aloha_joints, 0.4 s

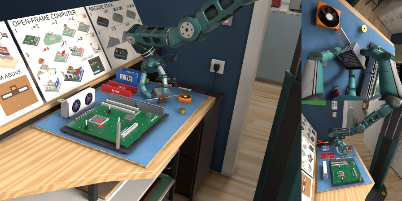R joints 42 39 42 -27 -107 -111, 345 -254 54, -26 55 -79, 61 73 31, 59, tips 0 -39 152, 29 17 151, -35 20 152. Torso joints 776. Base. Camera 478 946 563, -8 -91 -41, -100 5 7
[0.730, 0.681, 0.740, -0.467, -1.865, -1.936, 0.40, 0.000, -0.039, 0.152, 0.029, 0.017, 0.151, -0.035, 0.020, 0.152, 0.776, 0.000, 0.000, 0.000]

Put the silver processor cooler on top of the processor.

[0.732, 0.704, 0.759, -0.474, -1.892, -1.963, 0.27, 0.000, -0.022, 0.147, 0.015, 0.009, 0.146, -0.013, 0.007, 0.145, 0.776, 0.000, 0.000, 0.000]
